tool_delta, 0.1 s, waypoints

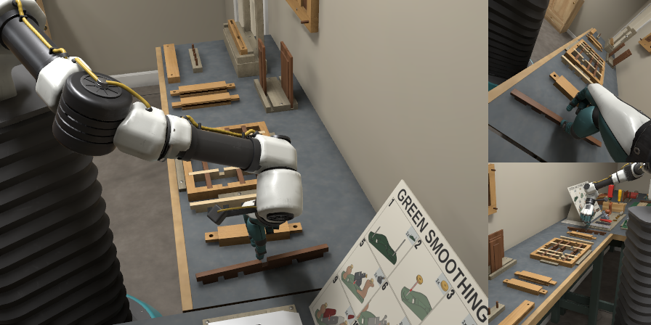R -14 740 822, 0 100 0, -26 0 96, 11, tips 15 29 124, 15 65 125, 6 43 74, -10 41 66, -22 39 60. Base. Camera 797, -3 55 83, 100 5 0

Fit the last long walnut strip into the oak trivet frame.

R501496509500500500499t500500500i500500500m500500499r500499499l500500499 B500500500
